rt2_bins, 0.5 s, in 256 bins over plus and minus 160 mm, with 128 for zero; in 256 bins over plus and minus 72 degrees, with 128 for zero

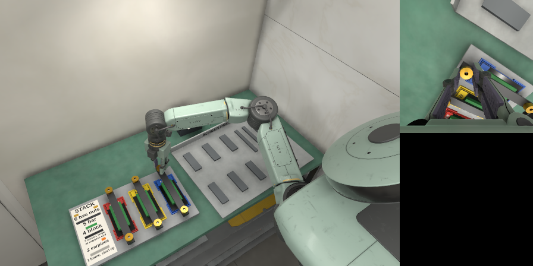R 715 210 71, 0 0 -100, -87 -50 -1, 26. Base. Camera 62 479 1021, 56 -39 -73, -53 -84 4

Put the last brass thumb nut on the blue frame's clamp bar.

0 128 128 128 128 128 104 185 128 128 128
